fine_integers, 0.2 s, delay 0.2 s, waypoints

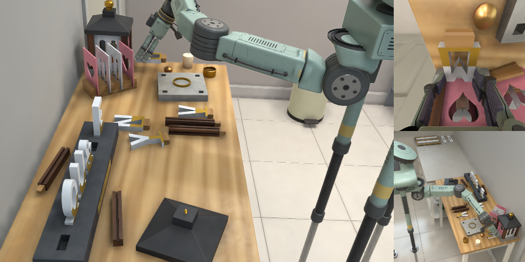R 761 -481 866, 50 -2 -87, 3 100 0, 57. Base. Camera 673 947 1489, -7 -83 -55, -100 4 7
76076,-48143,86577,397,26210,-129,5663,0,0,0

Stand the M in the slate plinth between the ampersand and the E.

75902,-47535,86777,326,26119,-108,4689,-70,-17,0
